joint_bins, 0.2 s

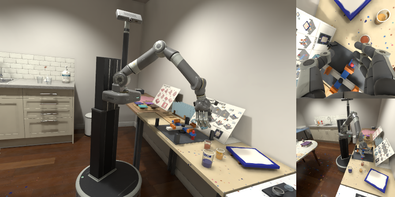R joints -26 43 -28 91 39 48 57, 741 133 167, 29 25 -92, -12 -95 -30, 58, tips 0 -47 177, 30 34 178, 0 34 178, -30 34 179. Torso joints 810. Base. Camera 961 -1026 516, -51 83 -20, 84 54 10

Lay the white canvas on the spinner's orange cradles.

134 140 128 111 144 129 150 75 128 133 128 128 128 128 128 128 128 128 128 128 128 128 128 128
